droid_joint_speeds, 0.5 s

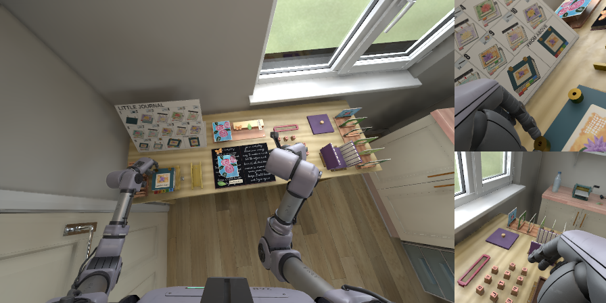R joints 4 -11 138 138 102 -118, 455 -232 1152, 42 8 -90, 18 -98 0, 96, tips 15 -12 123, 26 105 124, 5 106 125, -16 106 122, -40 102 103. L joints -7 28 91 40 -49 -21, 436 413 888, 0 0 -100, -96 28 0, 4, tips 15 -33 124, 22 -59 126, 5 -45 64, -12 -42 56, -28 -39 51. Torso joints 715. Base. Camera 216 0 1722, 37 0 -93, 1 -100 0

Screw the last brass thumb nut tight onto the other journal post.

[0.00, 0.00, 0.00, 0.00, 0.00, 0.00, 0.00, 0.000, 0.000, 0.000, 0.000, 0.000, 0.000, 0.000, 0.000, 0.000, 0.000, 0.000, 0.000, 0.000, 0.000, 0.000, 0.00, 0.00, 0.00, 0.00, 0.00, 0.00, 0.86, 0.000, 0.013, 0.001, 0.002, -0.019, 0.001, 0.000, 0.002, 0.016, 0.000, 0.004, 0.015, -0.001, 0.003, 0.010, 0.000, 0.000, 0.000, 0.000]
